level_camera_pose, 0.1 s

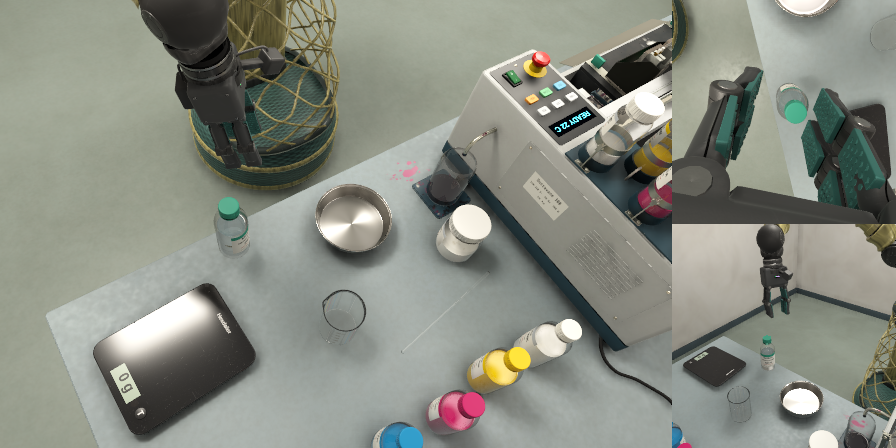R -68 570 436, 20 98 2, 8 1 -100, 46. Camera 848, 11 87 47, 99 -12 0
R483642359520598502508501400046

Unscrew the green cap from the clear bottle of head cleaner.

R477651352504600501500501400046
